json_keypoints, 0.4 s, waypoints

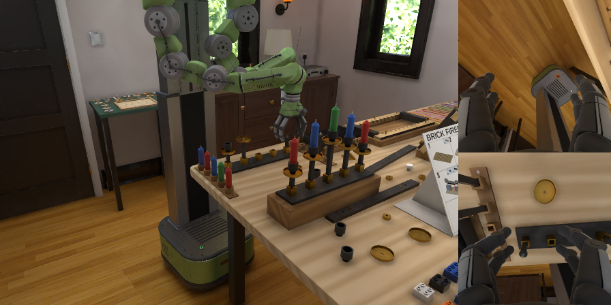R 436 161 115, -1 0 -100, -19 -98 0, 76, tips 18 -46 147, 18 46 147, -18 46 147, -18 -46 147. L 128 465 127, 0 0 -100, 70 -71 0, 126, tips 18 74 147, 18 -74 147, -18 -74 147, -18 74 147. Base. Camera 1305 -827 599, -73 56 -40, 61 79 -2
{"right": {"points": [437.1, 160.9, 234.5, 444.9, 208.1, 114.4, 426.8, 113.8, 114.6], "thumb": [18.1, -45.8, 146.8], "index": [18.4, 46.1, 146.9], "middle": [-18.4, 46.0, 146.8], "ring": [-18.4, -45.7, 146.8]}, "left": {"points": [128.6, 464.7, 247.2, 179.6, 412.4, 127.3, 77.3, 516.7, 127.2], "thumb": [18.4, 74.0, 146.6], "index": [18.4, -74.1, 146.5], "middle": [-18.4, -74.1, 146.5], "ring": [-18.4, 74.1, 146.5]}, "base": [0.0, 0.0, 0.000]}

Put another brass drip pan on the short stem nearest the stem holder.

{"right": {"points": [512.0, 115.5, 177.8, 523.7, 162.4, 58.0, 501.0, 69.1, 57.7], "thumb": [18.1, -46.1, 146.8], "index": [18.4, 46.6, 146.9], "middle": [-18.4, 46.4, 146.8], "ring": [-18.4, -46.3, 146.8]}, "left": {"points": [128.8, 464.8, 247.2, 179.6, 412.4, 127.2, 77.4, 516.8, 127.3]}}
